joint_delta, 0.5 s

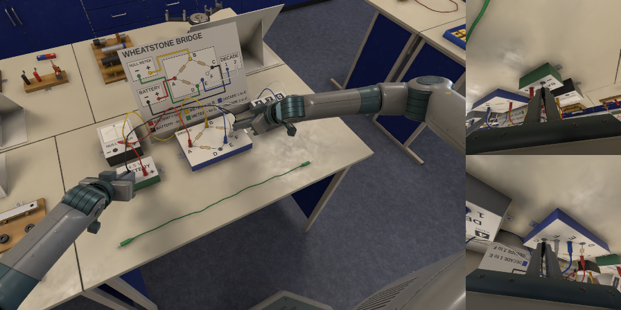R joints 67 35 -92 91 37 -39 50, 765 -101 69, 62 35 -70, -49 87 0, 11. L joints 65 59 -90 98 55 -27 25, 715 310 84, 62 -36 -70, 50 86 0, 11. Torso joints 833. Base. Camera 171 249 828, 51 -29 -81, -46 -89 3

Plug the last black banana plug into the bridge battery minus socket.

R502500497500505495498489 L526504484512515483501489 T499 B500500500
